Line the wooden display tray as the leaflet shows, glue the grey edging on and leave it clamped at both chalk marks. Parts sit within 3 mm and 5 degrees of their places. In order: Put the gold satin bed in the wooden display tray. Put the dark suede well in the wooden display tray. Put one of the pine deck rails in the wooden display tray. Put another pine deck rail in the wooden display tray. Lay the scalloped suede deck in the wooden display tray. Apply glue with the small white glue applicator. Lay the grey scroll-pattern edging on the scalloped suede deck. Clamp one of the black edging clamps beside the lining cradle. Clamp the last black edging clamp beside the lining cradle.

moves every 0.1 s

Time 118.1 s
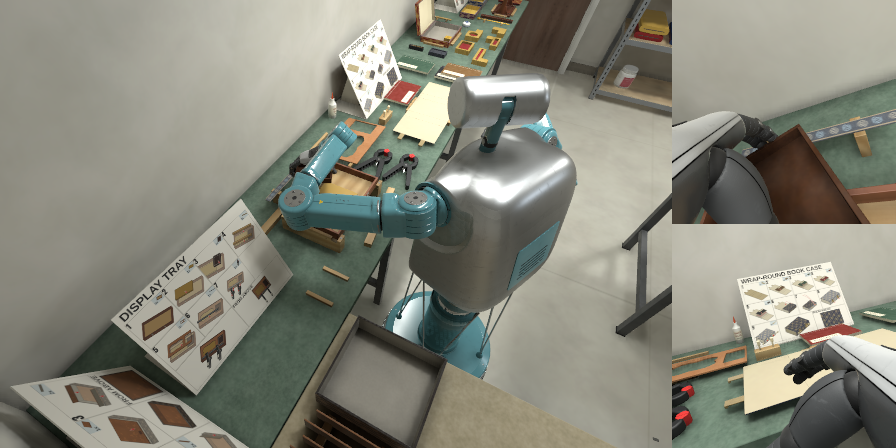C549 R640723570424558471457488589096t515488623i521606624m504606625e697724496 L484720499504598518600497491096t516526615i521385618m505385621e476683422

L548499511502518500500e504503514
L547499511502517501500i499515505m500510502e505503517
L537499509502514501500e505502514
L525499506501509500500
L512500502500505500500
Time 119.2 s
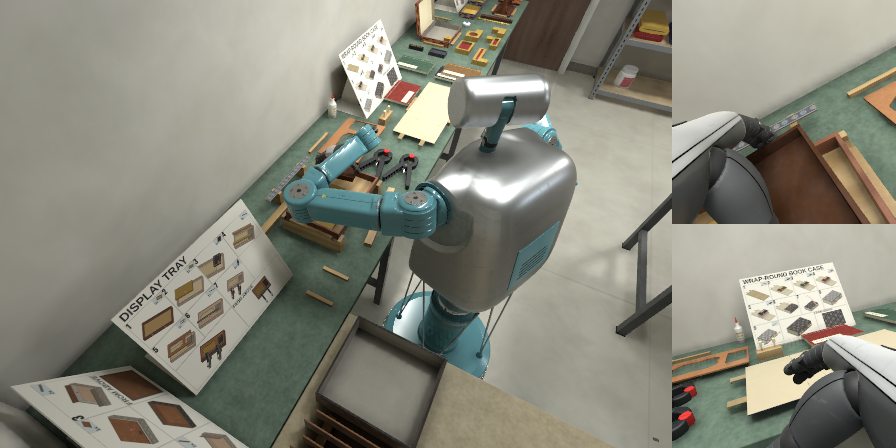C549 R638722569424558471456488589096t515488623i521606624m504606625e697724496 L503720504508598519594499466096t516526615i521385618m505385621e478685429

R481483488500496501500
R474477483500495501500
R469473480501494502500
R467471478501493503500
R466471478500492503500
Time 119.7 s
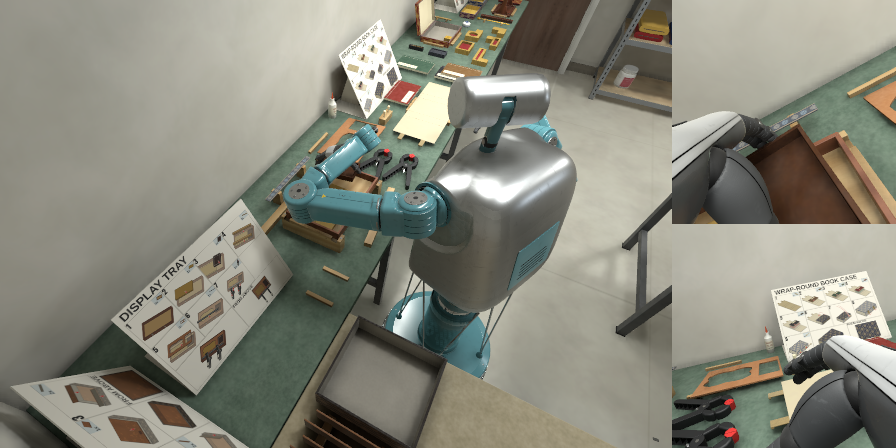C549 R623708558426556463447486584096t515488623i521606624m504606625e697723499 L503720504508598519594499466096t516526615i521385618m505385621e478685429

R468473479500492503500
R475479484500493502500
R484486489500495502500
R492493494500497501500
hold
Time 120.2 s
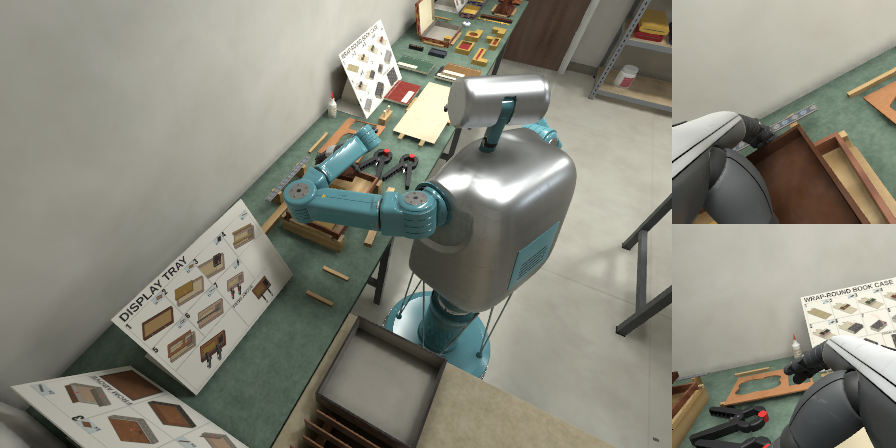C549 R614700552429555456440484578096t515488623i521606624m504606625e696720505 L503720504508598519594499466096t516526615i521385618m505385621e478685429

hold
hold
L511504503501505500500
L520510505502510501500
L520516504503511502500
L513519502504508502500
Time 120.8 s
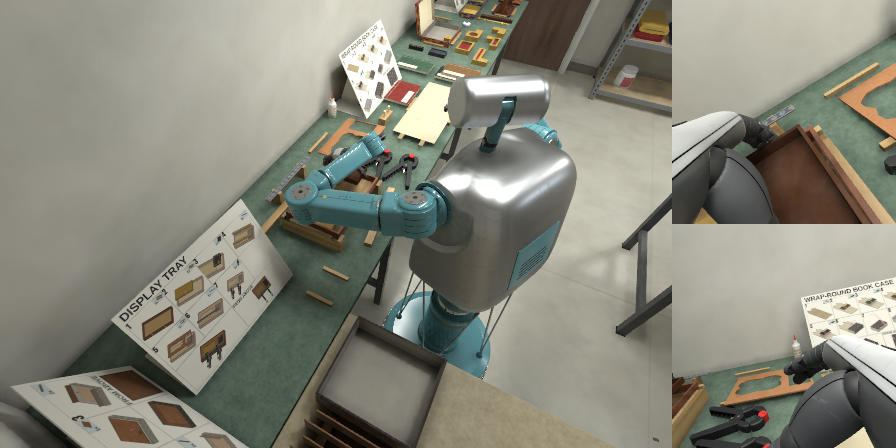C549 R614700552429555456440484578096t515488623i521606624m504606625e696720505 L510725505508597521589502455096t516526615i521385618m504385621e479687430

L506518500503504501500
L502515500
L501512501
L500509502
L500509501
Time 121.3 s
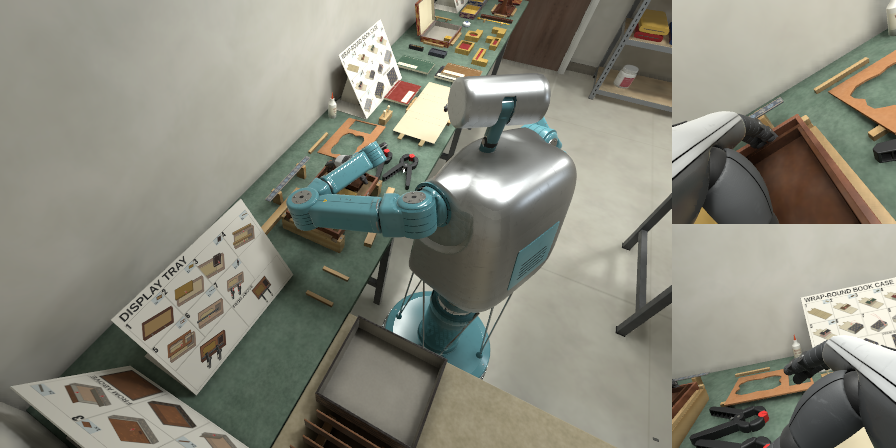C549 R614700552429555456440484578096t515488623i521606624m504606625e696720505 L511732506508597523588504453096t516526615i521385618m504385621e480692429

L500510500
L501510500e499501498
L500507500
L500503500
hold
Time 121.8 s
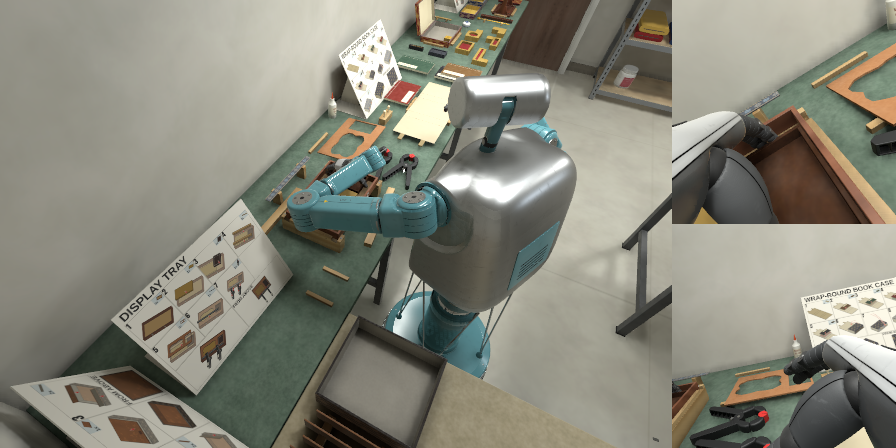C549 R614700552429555456440484578096t515488623i521606624m504606625e696720505 L511736506508597523588504453096t516526615i521385618m504385621e480693429

hold
L500500500
Lt498498501i500511504m500507502
Lt500499501i500504502m500502501
Lt500501500i500499500m500499500
Lt498502499i500499499m500499499
Lt501503498i500499499m500499498
Lt500503498i500499499m500499498
Lt499505495i500495495m500494494
Lt497507491i499491491m500490491
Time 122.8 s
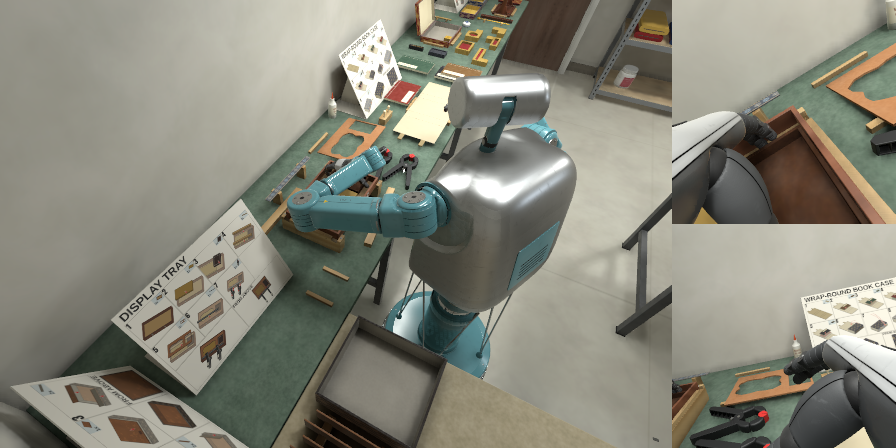C549 R614700552429555456440484578096t515488623i521606624m504606625e696720505 L511736506508597523588504453096t515532612i522379614m504379616e480693429

Lt499506492i499492493m500490492
Lt501501498m500495496
L500499500i500499500
L500494500t501498503
L500488500
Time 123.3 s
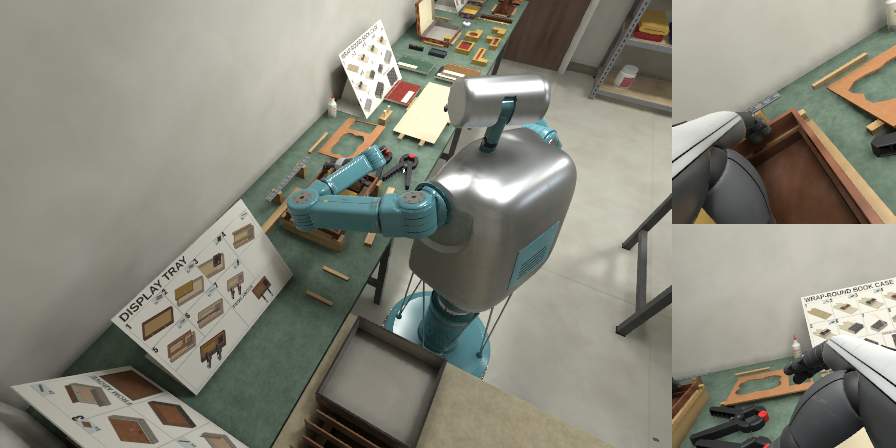C549 R614700552429555456440484578096t515488623i521606624m504606625e696720505 L511734506508597523588504453096t515534608i521373609m504372610e480693429

L500484500
L500482500
L500483501
L500487500
L500493500
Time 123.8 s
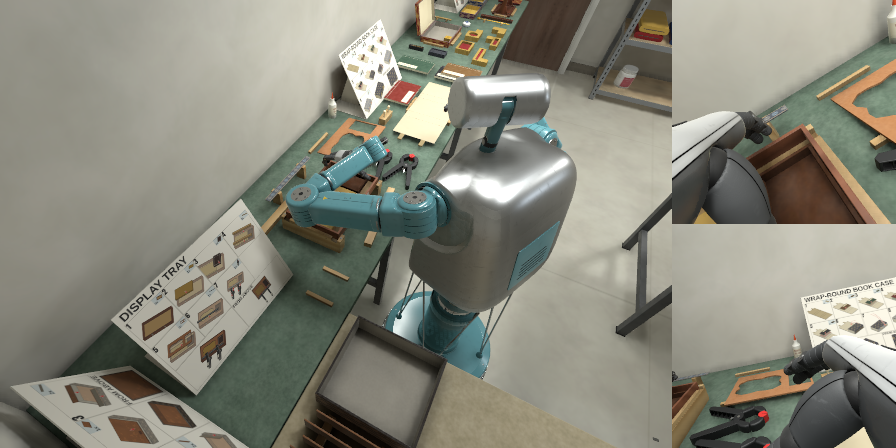C549 R614700552429555456440484578096t515488623i521606624m504606625e696720505 L511726506508597523588504453096t515534609i521373609m504372610e480689430

L500498500
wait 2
Lt500499500i500501501
Lt500495504i501505505m500503503
Lt500488510i502511510m501510509
Lt498483512i503517512m502516512
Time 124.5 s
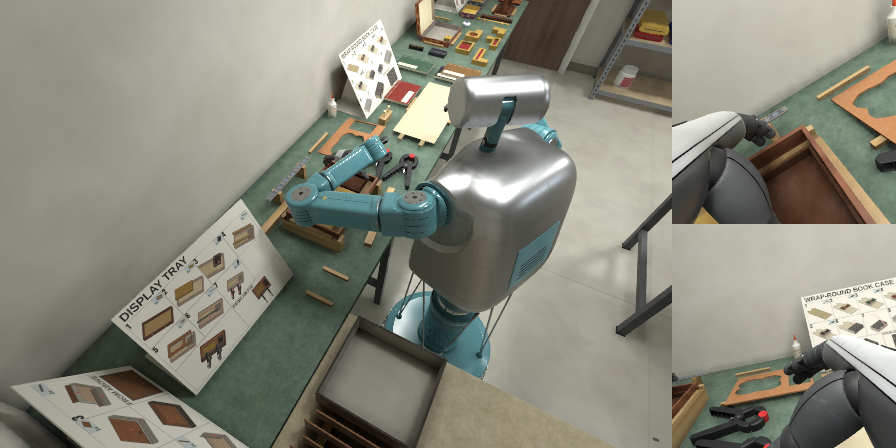C549 R614700552429555456440484578096t515488623i521606624m504606625e696720505 L511726506508597523588504453096t515527616i522379616m505377616e480689430

Lt501483510i502517510m502515510
Lt503489505i501512506m501513507
Lt501494503
hold
hold
hold
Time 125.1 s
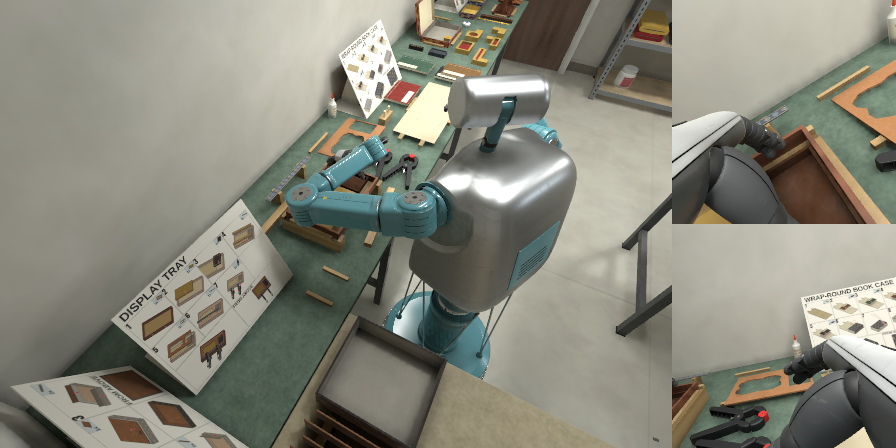C549 R614700552429555456440484578096t515488623i521606624m504606625e696720505 L511726506508597523588504453096t515512623i524394624m506393625e480689430

L493497498t500491501i500508501m500505500
L484494495t500486501i500513501m500511500
L472490491500501499500t500485501i500514501m500513500
L462488488t500487500i500512500m500513500e488486464
L455488485t500488500i500512500m500513500e488484458
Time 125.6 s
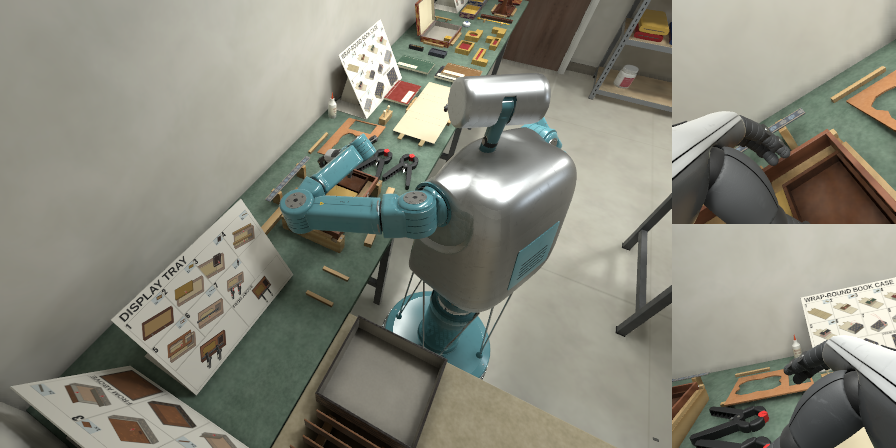C549 R614700552429555456440484578096t515488623i521606624m504606625e696720505 L500722502509597523588503452073t515496624i524410626m506407625e476685420

L451490482501500499500t500487500i500511500m500512500e492488455
L450494480t500488500i500511500m500512500e495490454
L450497479i500505500m500512500
L451501477t500498500i500505500m500505500
L452504474500500499500t500498500i500504500m500505500
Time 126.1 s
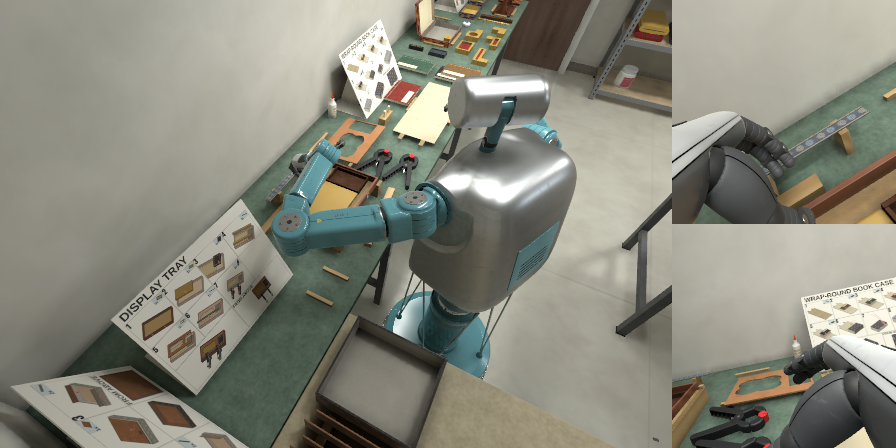C549 R614700552428555456440484578096t515488623i521606624m504606625e696720505 L474719491510597524588502452043t515482624i524423626m506424625e474680397

L454506472i500503500m500501500
L456507470t500493499i500504499m500503499
L458509467500500500500t500499500i500501500m501500500
L461511464500500499500m500501500
L465515464m500500501
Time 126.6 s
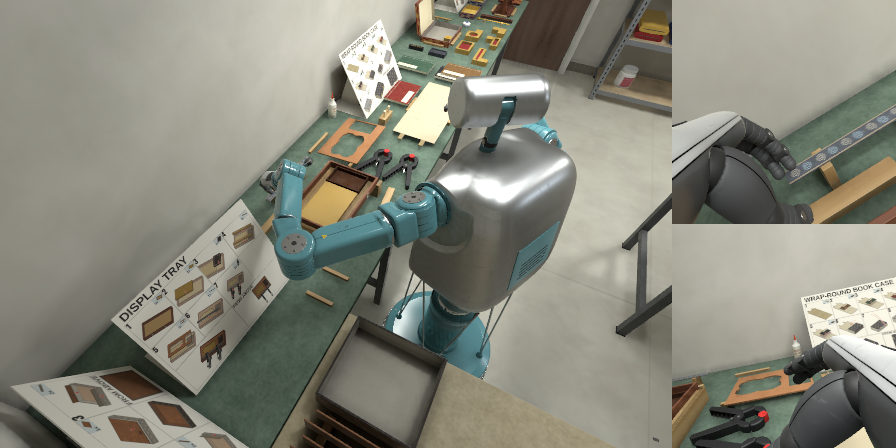C549 R614700552428555456440484578096t515488623i521606624m504606625e696720505 L452724474512596523588501452037t515479624i524427625m507426625e478676378

L470520468
L481522479499500500500
L491520491
L498512498500500500500
L500504500
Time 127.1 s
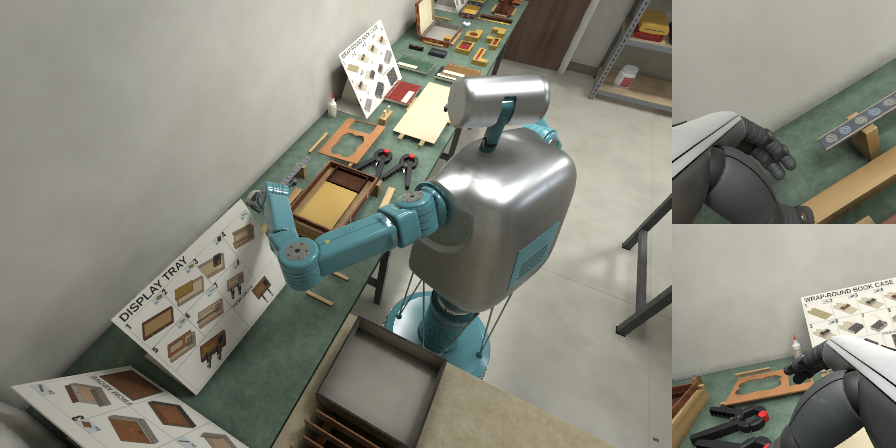C549 R614700552429555456440484578096t515488623i521606624m504606625e696720505 L443733465513597523588500452038t515480624i524427626m506426625e481676373

hold
hold
L501507502
L501515503
L501518503
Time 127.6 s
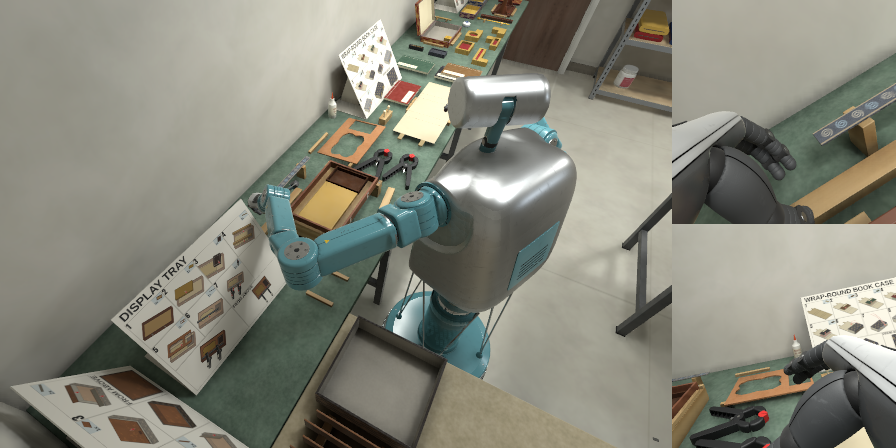C549 R614700552429555456440484578096t515488623i521606624m504606625e696720505 L443737465513597523588500452038t515480624i524427626m506426625e480677373

L501517502
L501514502
L501511501
L501509501
L501509501
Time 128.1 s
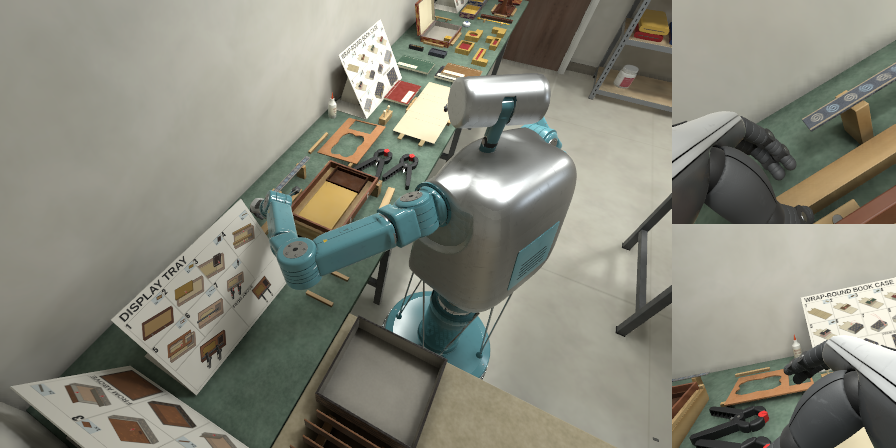C549 R614700552429555456440484578096t515488623i521606624m504606625e696720505 L444744466513596523588500452038t515480624i524427626m506426625e480679375

L501509502
L501509501
L500508501
L500506501
hold
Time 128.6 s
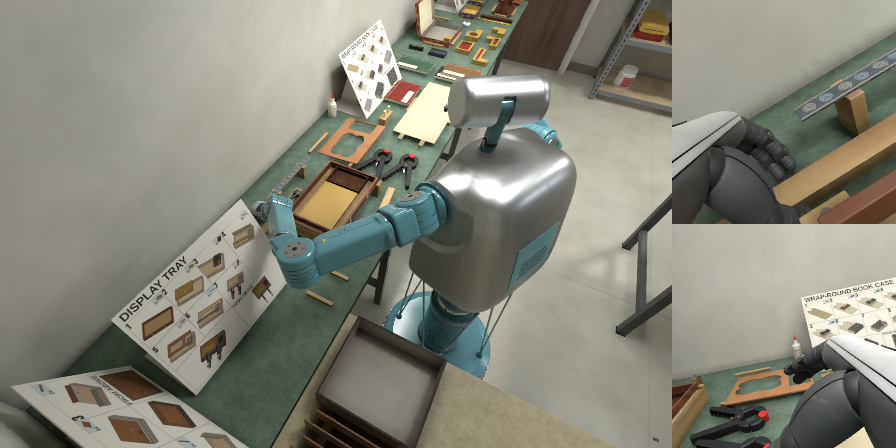C549 R614700552429555456440484578096t515488623i521606624m504606625e696720505 L444748467513597523588500452038t515480624i524427626m506426625e479681376

L500501500
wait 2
Lt500497500i500503500m500503500
Lt500495500i500505500m500505500
Lt500495500i500506500m500505500
Lt500495500i500506500m500505500
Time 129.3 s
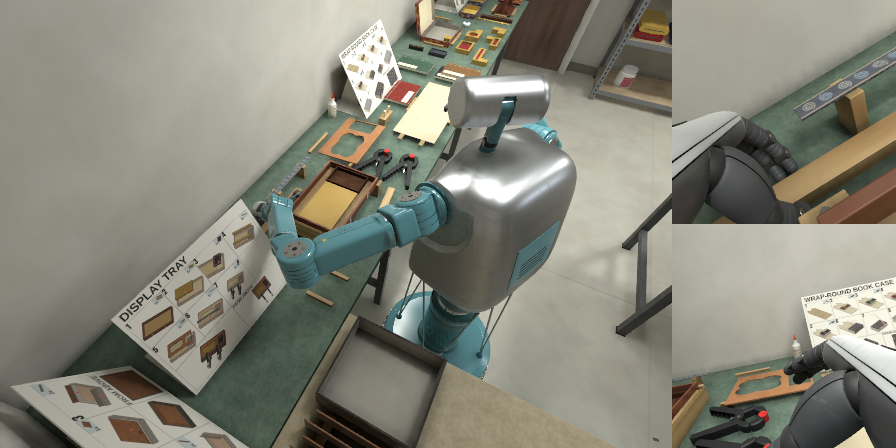C549 R614700552429555456440484578096t515488623i521606624m504606625e696720505 L444748467513597523588500452029t515476624i524432626m506431625e479681376

Lt500495500i500506500m500505500
Li500506500m500505500
Lt500501500i500503500m500506500
Lt500495499i500503499m500502499
Lt501483495i499508497m500506497
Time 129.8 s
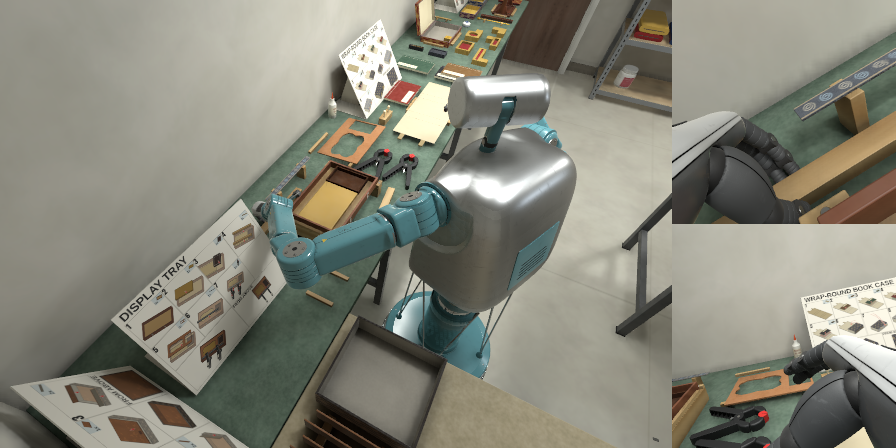C549 R614700552429555456440484578096t515488623i521606624m504606625e696720505 L444748467512596523588500452023t515474625i524437626m506436626e479681376

Lt503472491i498512496m499510495
Lt503470489i498514495m499512494
Li498515495m499513494
hold
Li497515495
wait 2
L502495499
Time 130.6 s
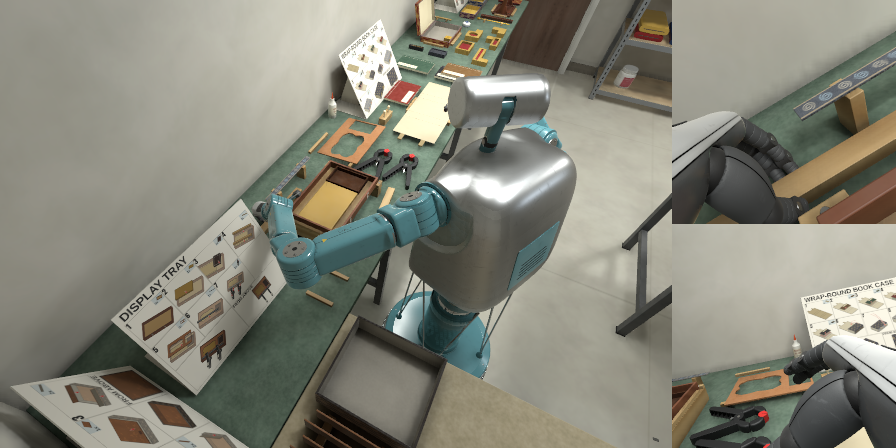C549 R614700552429555456440484578096t515488623i521606624m504606625e696720505 L444748467513596523588500452020t515471624i524437625m506436625e479681376

L503488498
L502478499
L501470500
L500460501499501500500
L501452502
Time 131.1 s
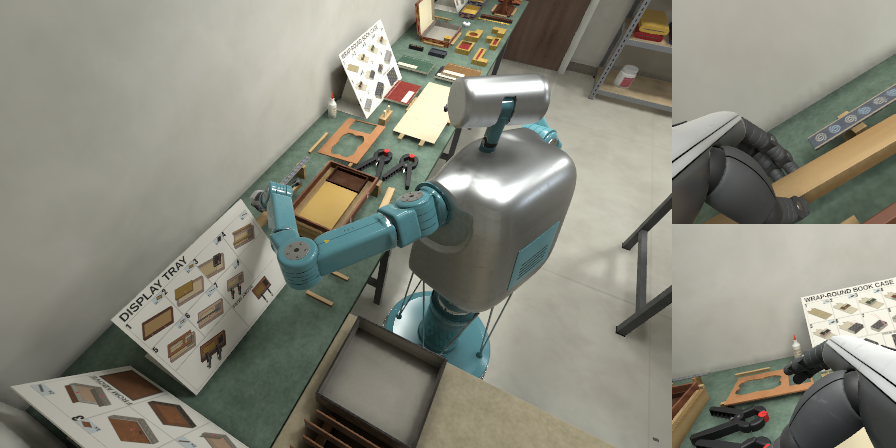C549 R614700552429555456440484578096t515488623i521606624m504606625e696720505 L445732467512597522587500451020t515471624i524437625m506436625e480677374

L503448505499502500500
L506450510498503501500e496491508
L512460521497504502500e492495519
L520472532496505503500
L531485536495505503500
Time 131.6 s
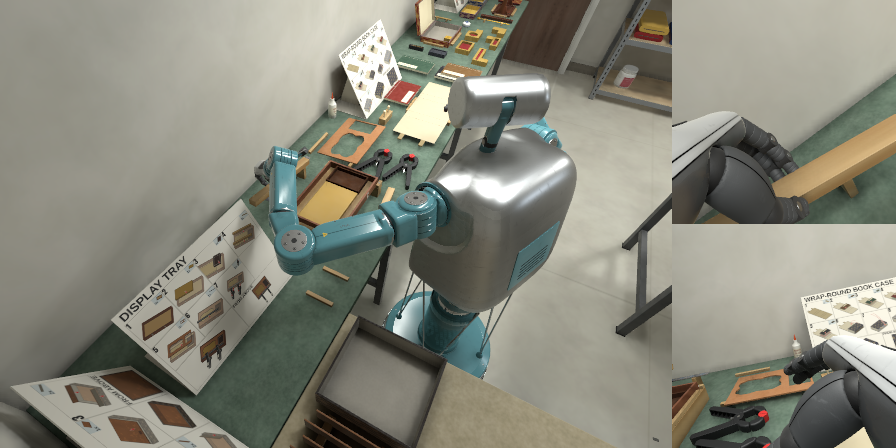C549 R614700552429555456440484578096t515488623i521606624m504606625e696720505 L451712477510598516584500445020t515471624i524437625m506436625e477674381

L540490534495504504500
L546492527496503504500
L548495519498500503500
L542504504499495501500
L533514491499492499500e500501506
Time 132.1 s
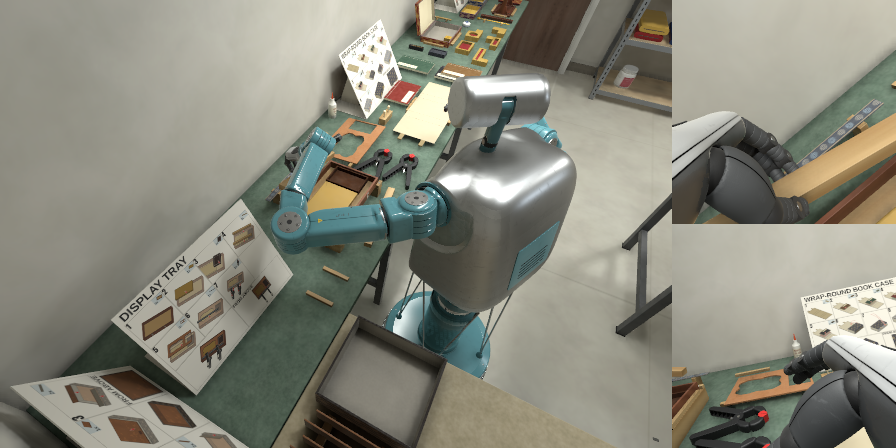C549 R614700552429555456440484578096t515488623i521606624m504606625e696720505 L474711486505599511585502447020t515471624i524437625m506436625e474676397

L518520490499493498500
L506519496
L501513500
hold
hold
hold
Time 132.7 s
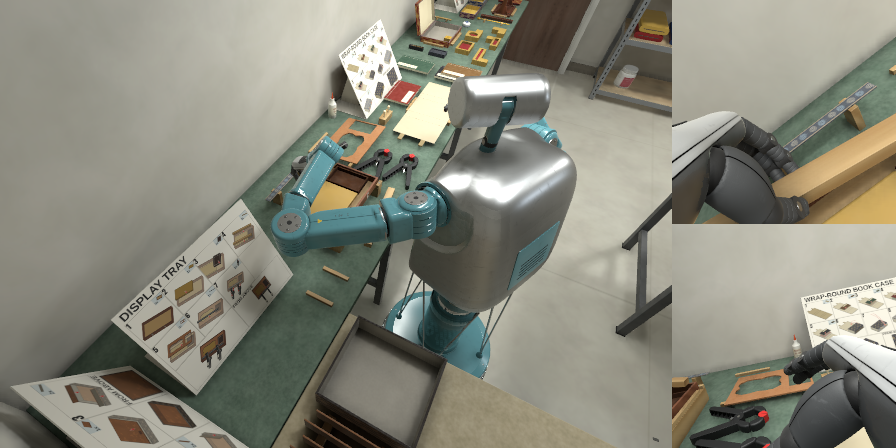C549 R614700552429555456440484578096t515488623i521606624m504606625e696720505 L477717484506599511587500451020t515471624i524437625m506436625e474678397

L498505500502499498500
L498510500505498496500
L498512499
L499512500
L499511501
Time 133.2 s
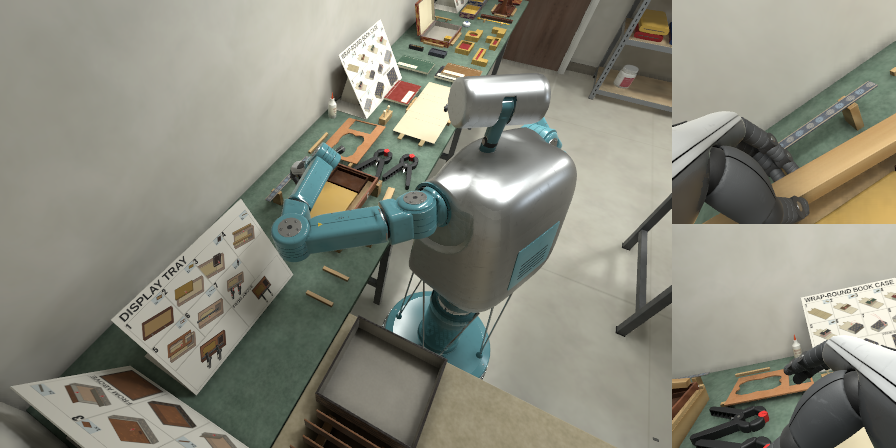C549 R614700552429555456440484578096t515488623i521606624m504606625e696720505 L477722484509598515588499452020t515471624i524437625m506436625e474679394

L498508501
L499509501
L500510500
L501510501
L501508502
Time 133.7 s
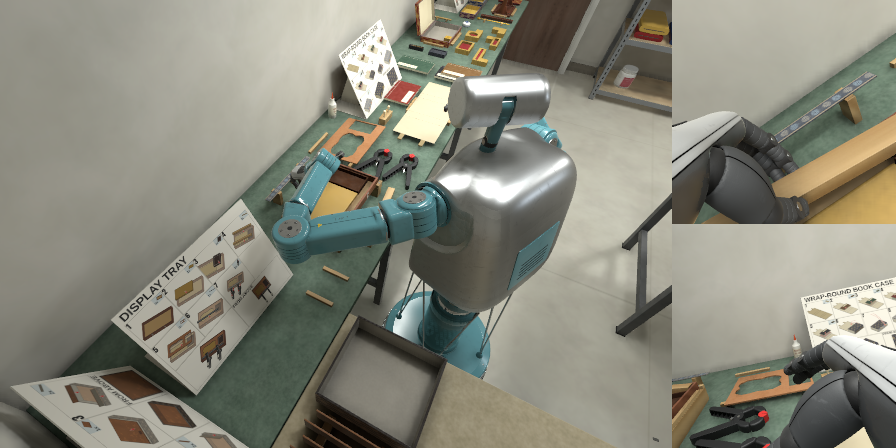C549 R614700552429555456440484578096t515488623i521606624m504606625e696720505 L476727485509598515588499452020t515471624i524437625m506436625e475681394

L501505502
hold
L500500501
hold
Lm500512496
hold
Lt503478493i499512496m500509497
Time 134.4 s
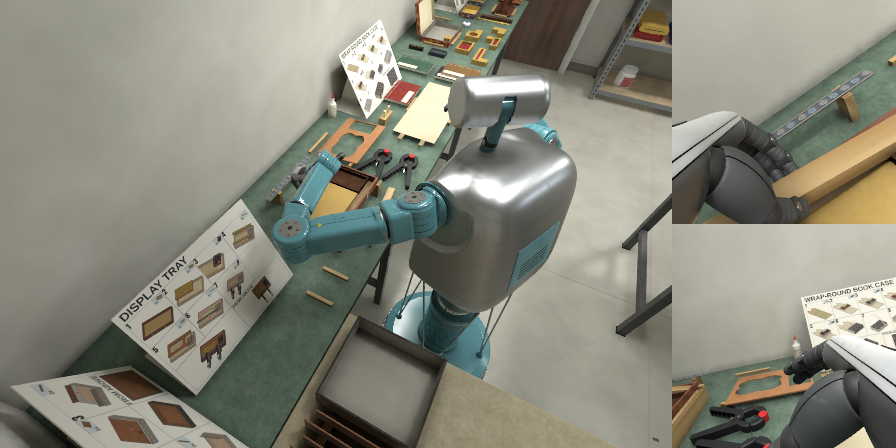C549 R614700552429555456440484578096t515488623i521606624m504606625e696720505 L477728485509598515588499452020t515472624i524437625m507436625e475682395

Lt501492498i500504499m499503499
Lt500501500i500499500m499500500
Li499498500m499499500
L500501500t500501500i499498500m500498500
Lt500501500i500497500m500497500
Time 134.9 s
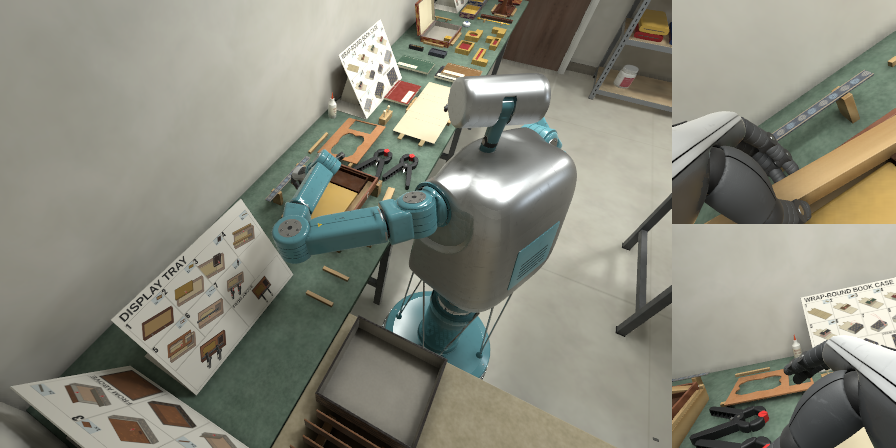C549 R614700552429555456440484578096t515488623i521606624m504606625e696720505 L477728486509598515588499452025t515475625i523435626m506435625e475682395

Lt500504500i500494500m500493500
Lt500506500i500493500m500490501
Lt500504500i500495500m501490501
Lm501495500
Lm500501500
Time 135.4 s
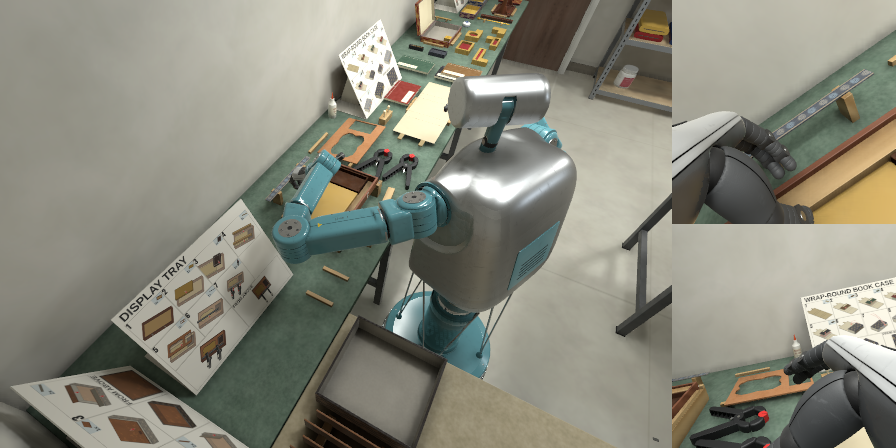C549 R614700552429555456440484578096t515488623i521606624m504606625e696720505 L477728485509598515588499452038t515479625i524428626m507425625e475682395

hold
Lm500502500
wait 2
L500494500t501504500i500495500m500495500
L500488500
L500480500m500496500
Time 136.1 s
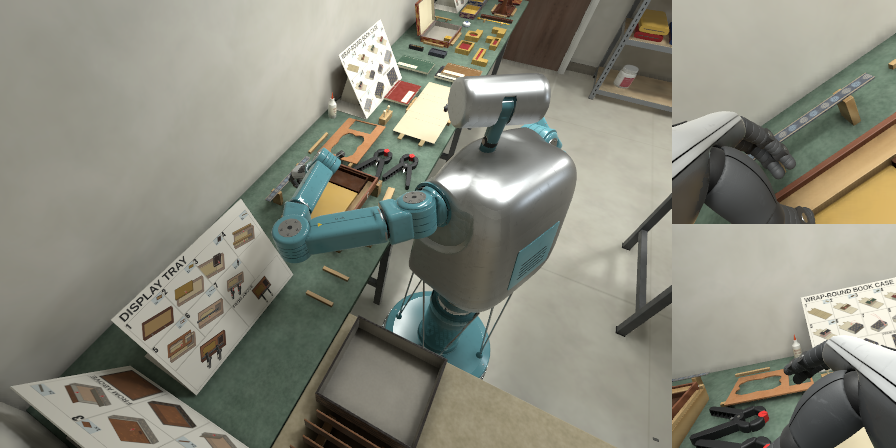C549 R614700552429555456440484578096t515488623i521606624m504606625e696720505 L477726486509598516588499452043t515482625i524424626m507424625e475681395

L501476500500501500500t500502500
L503478502501503500500
L504485502501504500500
L502492502
hold
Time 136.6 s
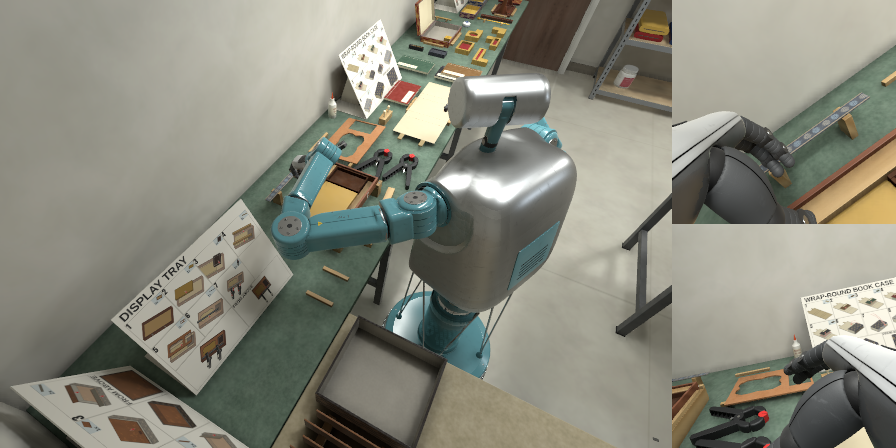C549 R614700552429555456440484578096t515488623i521606624m504606625e696720505 L478716486510598516586500449046t515484625i524423626m507422625e474679395

hold
hold
B498497504
B492490514
B484479529
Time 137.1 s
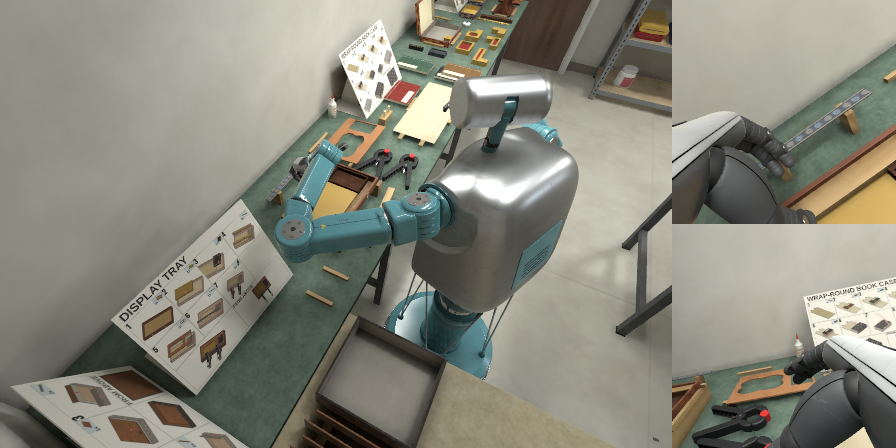C549 R613700552430555454438484577096t515488623i521606624m504606625e697720506 L479717482510598516587499451046t515484625i524423626m507422625e477679393

B477468544
B471459556
B468453563
B466450567
B466451567
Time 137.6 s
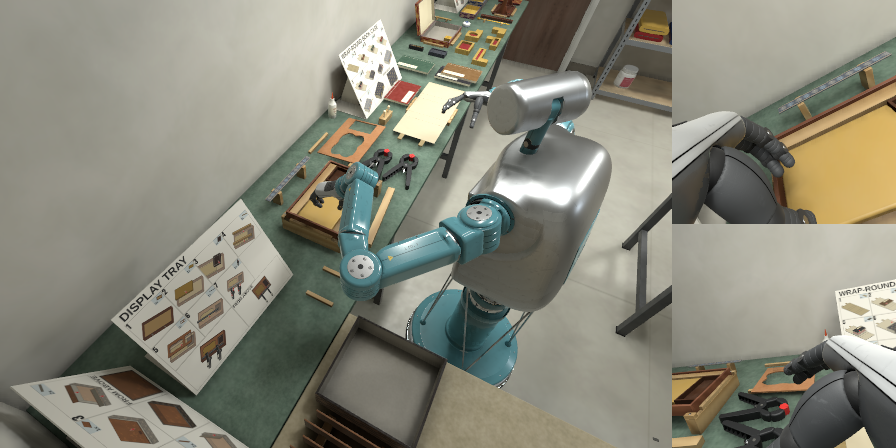C549 R614700551442555439422484560096t515488623i521606624m504606625e704720525 L499717453505598518596500473046t515484625i524423626m507422625e514679367

B469454563
B473460555
B478469544
B485479530
B493490514
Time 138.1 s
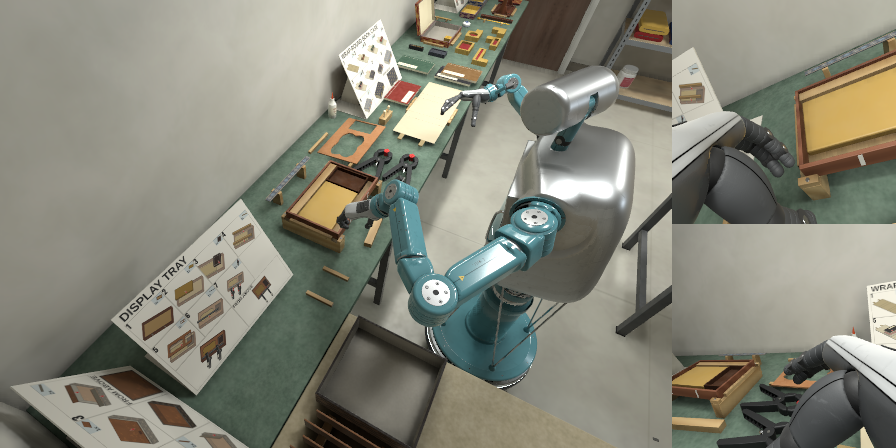C549 R614700551453555431413484546096t515488623i521606624m504606625e707720542 L517716435502598519599500489046t515484625i524423626m507422625e550679351

R498500500
hold
hold
hold
hold
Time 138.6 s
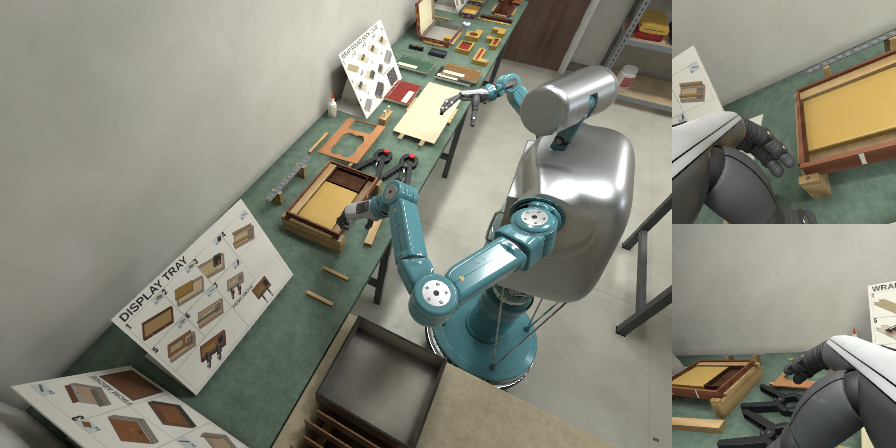C549 R613700551453555431413484547096t515488623i521606624m504606625e707720543 L516717435502598519599500489046t515484625i524423626m507422625e551679351

hold
L503502504500503500500
L507505509500506500500
L511510516501508500500
L515513522501509500500
L520515526502511500500
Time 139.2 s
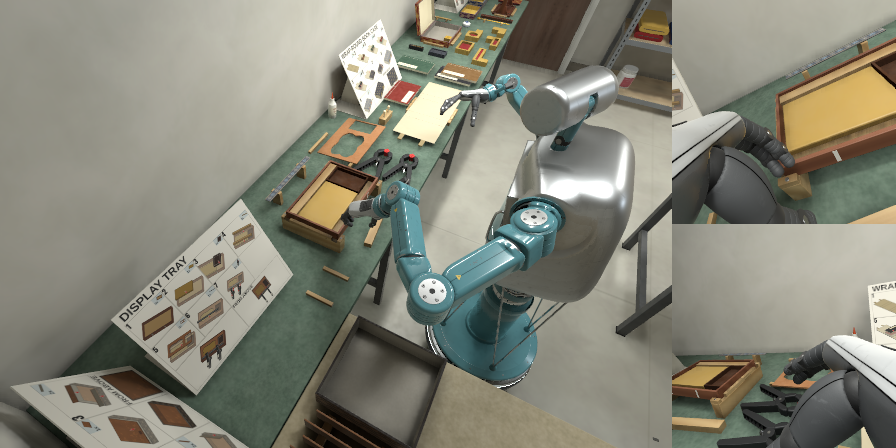C549 R613700551453555431413484546096t515488623i521606624m504606625e707720543 L521720442504598519598500479046t515484625i524423626m507422625e550681354

L523517529503512499500
L523520528504510499500
L520523524504508499500
L513521516503505499500
L506516507
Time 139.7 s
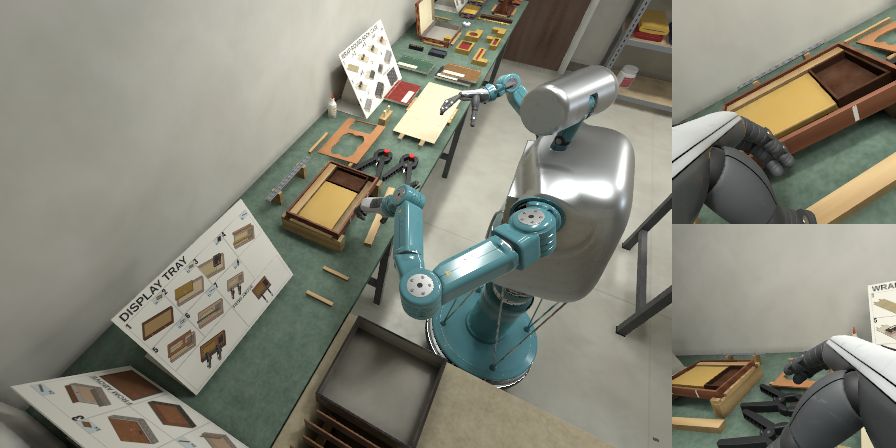C549 R613700551453555431413484546096t515488623i521606624m504606625e707720543 L531731455509597523593500463046t515484625i524423626m507422625e548688360

L502509502501501499500
hold
L499500500500500500500
hold
L500501500e499497500
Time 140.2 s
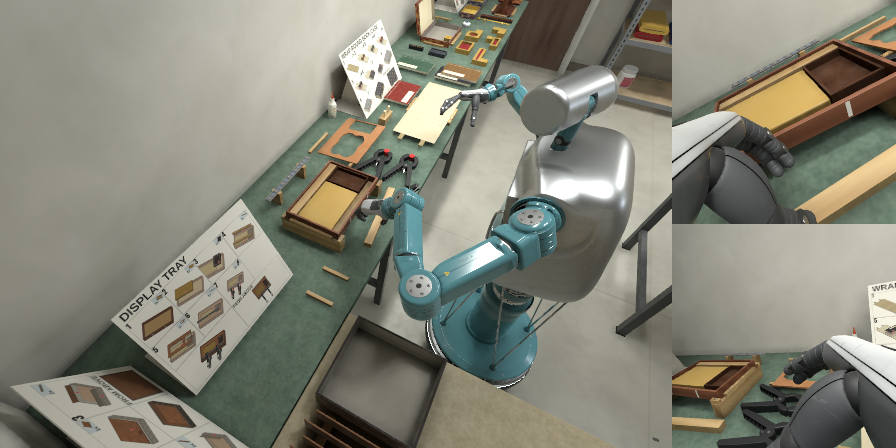C549 R613700551453555431413484546096t515488623i521606624m504606625e707720543 L532733455510597524593500462046t515484625i524423626m507422625e548689361

L502508502
L504516503500499500500
L504521504
L503520504
L503519503
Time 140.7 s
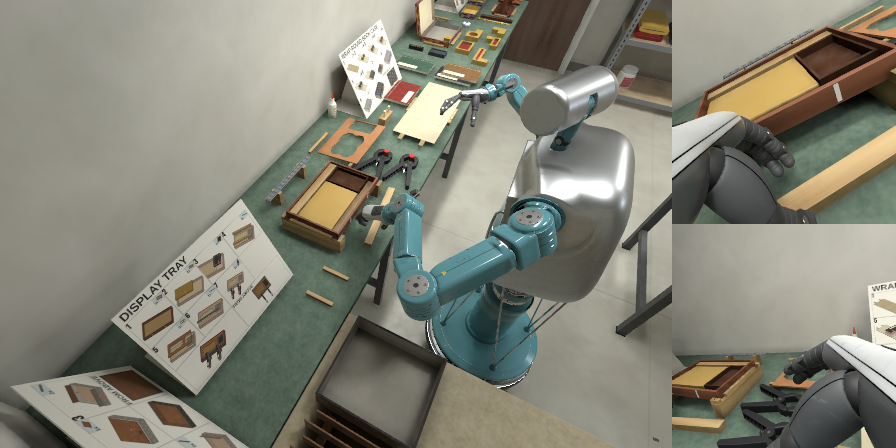C549 R613700551453555431413484546096t515488623i521606624m504606625e707720543 L533742457510597524593500463046t515484625i524423626m507422625e548693362

L502518502
L501515502
L500511502
L500506501
hold
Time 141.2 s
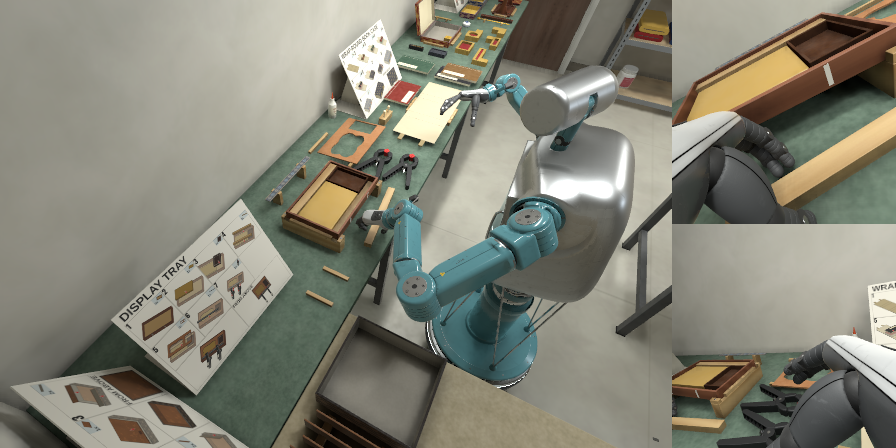C549 R613700551453555431413484546096t515488623i521606624m504606625e707720543 L534748458510597524593500463046t515484625i524423626m507422625e549696363

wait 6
L499500500t500494500i500505500m500505500
hold
Li500506500m500505500
Lt500495500i500506500m500505500
Lt500496500i500506500m500505500
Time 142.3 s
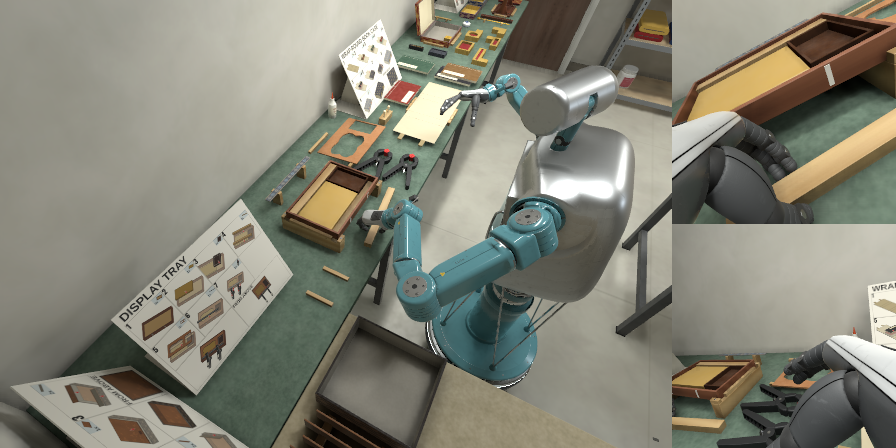C549 R613700551453555431413484546096t515488623i521606624m504606625e707720543 L533748458510597524593500463032t515477625i524430626m506429625e549696363

Lt500495500i500506500m500505500
Lt500495500i500506500m500505500
Lt500495500i500506500m500505500
Lt499500500i500501500m500505500
Lt500498499i500503499m500501499
Lt501488497i499507498m500504498
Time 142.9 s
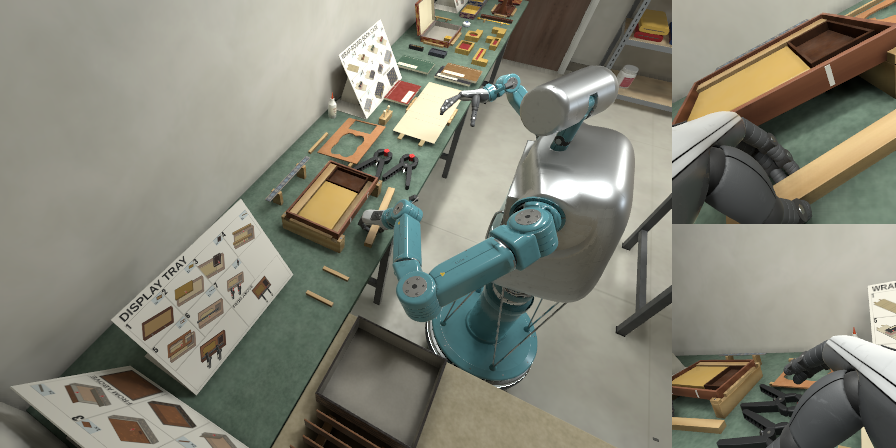C549 R613700551453555431413484546096t515488623i521606624m504606625e707720543 L533748458510597524593500463023t515474625i524436626m507436625e549696363

Lt502476492i498512496m499508496
Lt503469489i498515495m499512495
Li498516495
Lt503472490m500513495
hold
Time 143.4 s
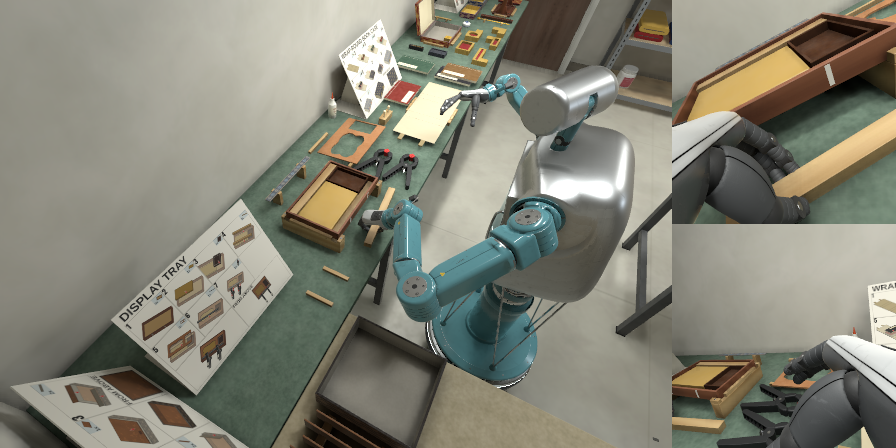C549 R613700551453555431413484546096t515488623i521606624m504606625e707720543 L533748458510597524593500463020t515471624i524437626m507436625e549696363

Li497516494
hold
hold
L498495499
L497489498500501500500
L497481499
